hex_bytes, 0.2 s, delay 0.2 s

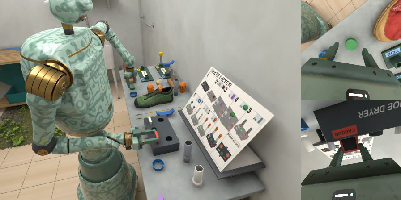R -11 674 658, 97 11 23, -23 0 97, 49. L -187 726 1299, -1 100 1, 53 0 84, 73. Base. Camera 772, -3 57 82, 100 5 0

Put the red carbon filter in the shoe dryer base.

893801813800800800A5780080080080080080056B800800800
